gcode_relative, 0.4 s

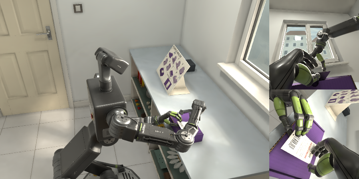R 575 -77 848, 19 -25 -95, 21 96 -21, 30, tips 15 24 124, 21 69 125, 4 70 125, -12 71 122, -28 73 109. L 480 -37 860, 69 -70 -15, -31 -11 -94, 18, tips 13 -27 125, 22 -60 125, 4 -61 125, -12 -60 122, -28 -63 109. Base. Camera -153 -1044 1905, 25 79 -56, 95 -30 1

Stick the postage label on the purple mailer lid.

T1 G91 G1 X-1.0 Y0.3 Z-0.5 A0.0 B0.0 C0.0 S34.4
T2 G91 G1 X-19.2 Y11.7 Z3.2 A0.0 B0.0 C0.0 S21.1
T2 M100 (thumb) 1.0 2.2 -0.2
T2 M100 (index) -0.2 -5.1 -0.1
T2 M100 (middle) 0.0 -4.4 0.0
T2 M100 (ring) 0.0 -4.3 0.0
T2 M100 (little) 0.1 -4.3 0.0
